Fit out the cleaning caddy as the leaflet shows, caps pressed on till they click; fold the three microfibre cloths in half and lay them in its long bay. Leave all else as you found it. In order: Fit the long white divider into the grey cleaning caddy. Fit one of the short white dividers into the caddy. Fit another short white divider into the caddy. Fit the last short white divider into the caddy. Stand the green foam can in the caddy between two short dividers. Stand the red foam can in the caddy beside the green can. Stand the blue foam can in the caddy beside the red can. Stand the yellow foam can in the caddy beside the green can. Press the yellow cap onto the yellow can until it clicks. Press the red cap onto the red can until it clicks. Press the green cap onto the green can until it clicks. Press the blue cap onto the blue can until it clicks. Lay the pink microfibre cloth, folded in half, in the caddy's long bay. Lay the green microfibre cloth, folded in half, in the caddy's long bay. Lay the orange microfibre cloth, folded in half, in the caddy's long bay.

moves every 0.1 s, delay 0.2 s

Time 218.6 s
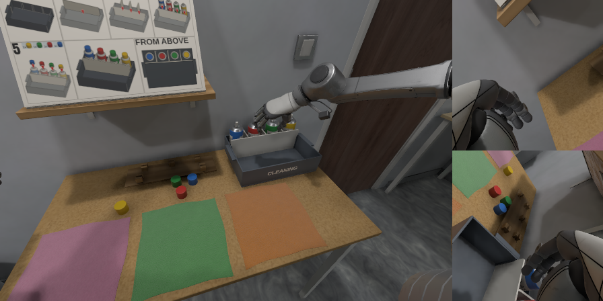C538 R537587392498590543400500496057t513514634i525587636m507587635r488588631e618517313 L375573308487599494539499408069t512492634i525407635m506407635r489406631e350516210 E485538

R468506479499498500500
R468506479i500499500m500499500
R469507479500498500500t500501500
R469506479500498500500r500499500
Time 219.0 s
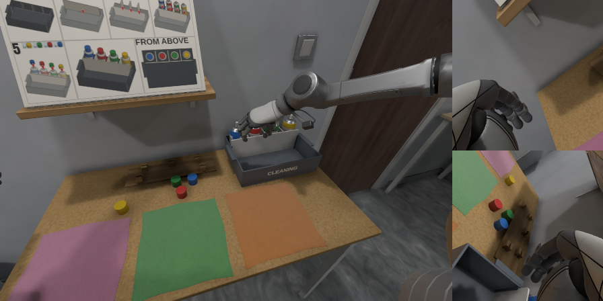C538 R521591382497591541400500493056t513514634i525587636m507587635r488588631e612513318 L375573308487599494539499408069t512492634i525407635m506407635r489406631e350516210 E485538

R468506479499498501500e475488513
R468506479e473487513
R468507481500499500500e470489514
R467507483500498500500t500501500i500499500m500499500r500499500e467491514
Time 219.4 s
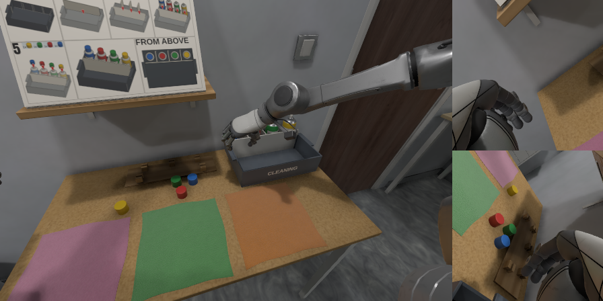C538 R507594373496591541400500491055t513515634i525586636m507586635r488587631e602508323 L375573308487599494539499408069t512492634i525407635m506407635r489406631e350516210 E485538

R466507484499498500500t500503500i499498500e465491514
R466507484t500501500i500499500e463492513
R466507484500499500500e461492512
R466508484i500499500m500499500r500499500e460493511
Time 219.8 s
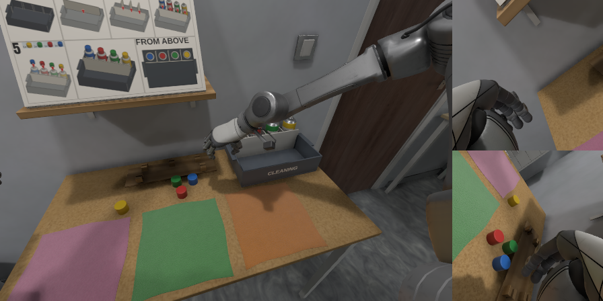C538 R492597366496592540401500489052t513517634i525585636m507586635r488586631e586502328 L376573308487599494539499408069t512492634i525407635m506407635r489406631e351516210 E485538

R466507485500499501500e459494509
R466507485499498501500t500501500
R466507485
R467507485500499500500m500499500r500499500
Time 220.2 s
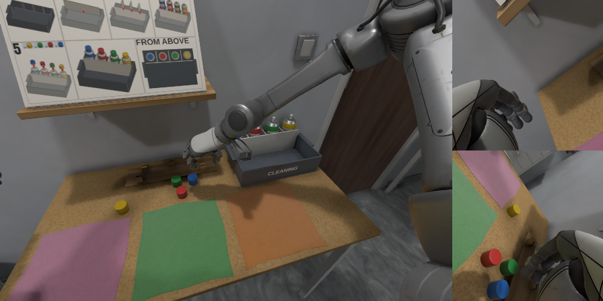C538 R478601361495592539401500488052t513516634i525584636m507585635r488585631e568499332 L376573308487599494539499408069t512492634i525407635m506407635r489406631e351516210 E485538

R467507484500499500500
R466507484500498500500i500499500
R466507485t500501500
R467507485500499501500m500499500r500499500
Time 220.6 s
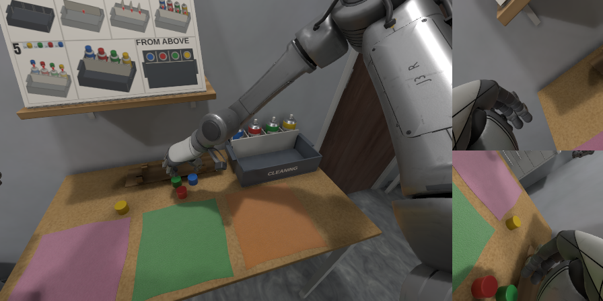C538 R463604355495592538401500486051t513517634i525584636m507584635r488585631e549497332 L376573307487599494539499408069t512492634i525407635m506407635r489406631e351516210 E485538

R467507485500499501500
R467507485500498501500i500499500
R466507485t500501500
R466507484500499501500r500499500
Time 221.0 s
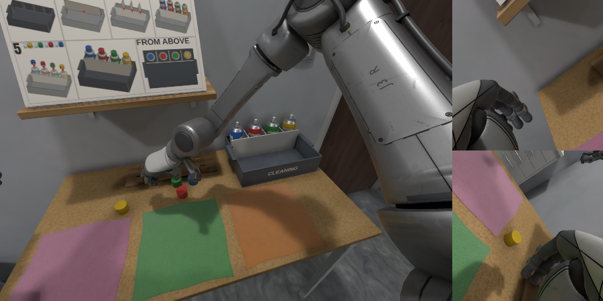C538 R448608349494592538401500484049t513518634i525584636m506583635r488584631e533498331 L376573308487599494539499408069t512492634i525407635m506407635r489406631e351516210 E485538

R466507484500499500500
R468507485500499500500
R479504490500499501500
R493501496
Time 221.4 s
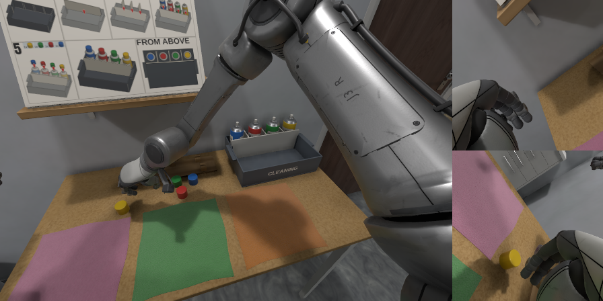C538 R432612342494593537402501482048t513519634i525583636m506583635r488583631e517501327 L376573308487599494539499408069t512492634i525407635m506407635r489406631e351516210 E485538

R501499499
hold
hold
hold
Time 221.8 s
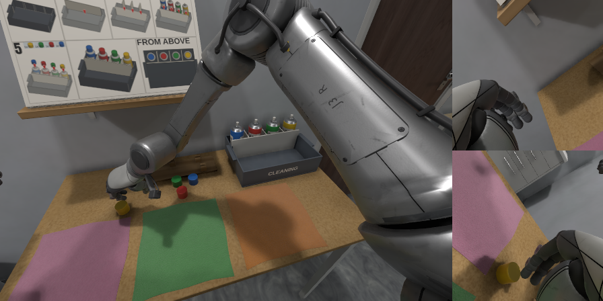C538 R428613341493593537402500482048t513519634i525583636m506583635r488583631e516502327 L376573308487599494539499408069t512492634i525407635m506407635r489406631e351516210 E485538

hold
R502499500
hold
hold
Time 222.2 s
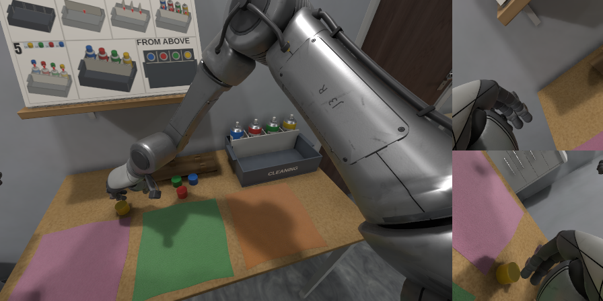C538 R428613341493593537402500482048t513519634i525583636m506583635r488583631e516502327 L376573308488599494539499408069t512492634i525407635m506407635r489406631e351516210 E485538

hold
R486504495m500499500
R472510492500499500500
R468515495
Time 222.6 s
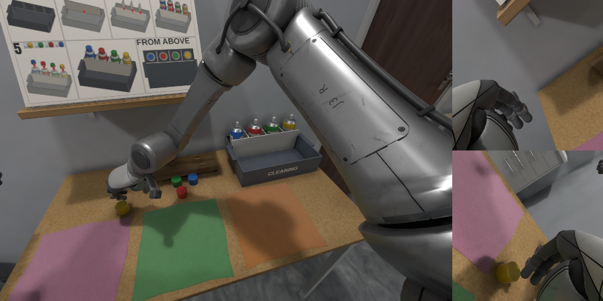C538 R428613341493593537402500482048t513519634i525583636m506583635r488583631e514503327 L376573308487599494539499408069t512492634i525407635m506407635r489406631e351516210 E485538

R471518500
R481521501
R491521500
R498518500
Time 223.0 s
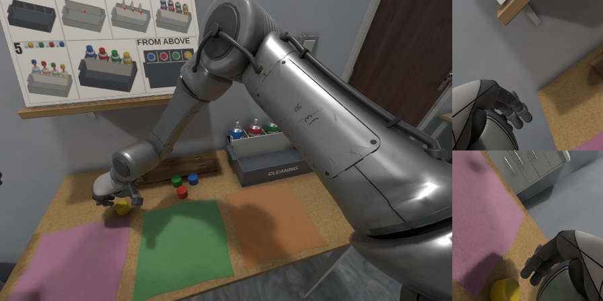C538 R415620340493593537402500481047t513519634i525583636m506582635r488583631e504513326 L376573308488599494539499408069t512492634i525407635m506407635r489406631e351516210 E485538

R501514500
R501507499
hold
hold
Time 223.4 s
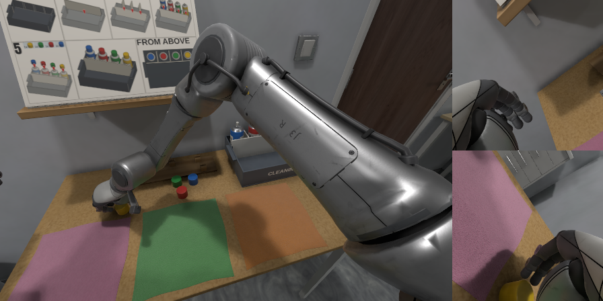C538 R413628340493593537402500481047t513519634i525583636m506582635r488583631e502519327 L376573308487599494539499408069t512492634i525407635m506407635r489406631e351516210 E485538

hold
Rt501503500i500496500m500496500r500496500
Rt501507500i500492500m500493500r500493500
Rt502510500i500490500m500490500r500490500
Rt502511500i500489500m500489500r500489500
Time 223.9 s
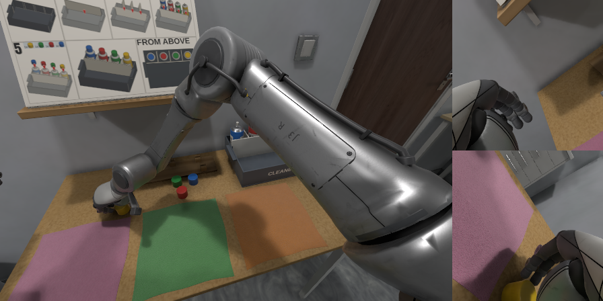C538 R413628340493593537402500481044t514520634i525581636m506580635r488581631e502519327 L376573308488599494539499408069t512492634i525407635m506407635r489406631e351516210 E485538

Rt501507500m500489500r500489500
Rt500507498i499496498m500499498r500496500
Rt502523493i499490496m500496497
Rt504537486i498483493m500493495
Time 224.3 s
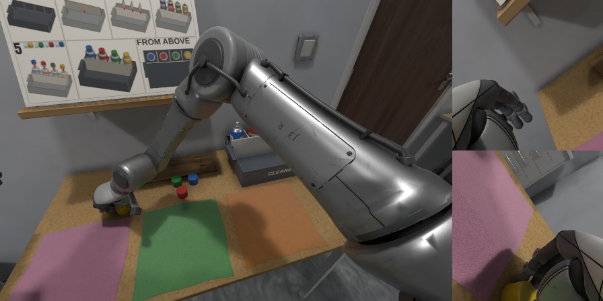C538 R413628340493593537402500481032t514524635i525572636m507572637r488567631e502519327 L376573308488599494539499408069t512492634i525407635m506407635r489406631e351516210 E485538

Rt504537486i498479493m500489496
Rt504535486i497477492m499486495r500499500
Rt503534487i497476492
Rt503534487
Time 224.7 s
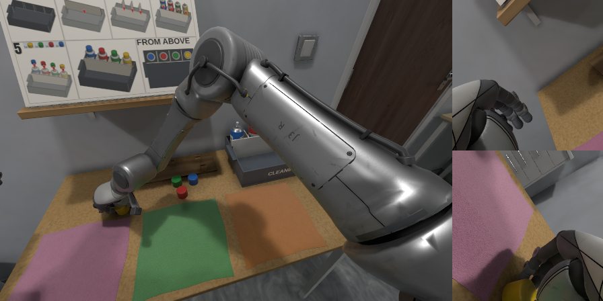C538 R413628340493593537402500481029t515529633i526574635m507574635r488569631e502519327 L376573308488599494539499408069t512492634i525407635m506407635r489406631e351516210 E485538

Rt503534486r500499500
R502496499t503531488i497479493m500488496
R502490499t502524492i497483495m501490497
R503482499t502524493
